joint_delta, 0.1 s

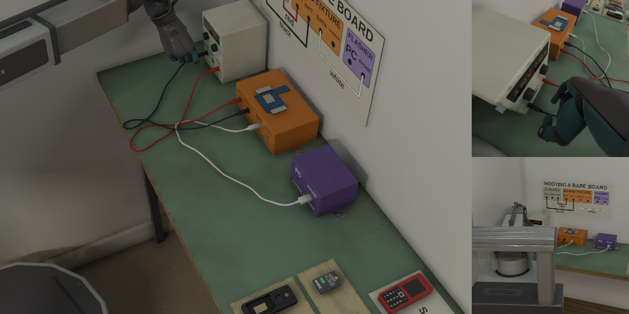R joints -8 83 188 -22 -74 127, 785 40 916, 45 26 -85, -22 -89 -39, 10, tips 17 27 104, 18 68 105, 6 36 85, -9 31 78, -18 32 70. Torso joints 702. Camera -9 -1044 1994, 44 50 -75, 74 -67 -1

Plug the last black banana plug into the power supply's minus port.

R493510489487488509502t500499500i500501500m500500501r500499499l501500500
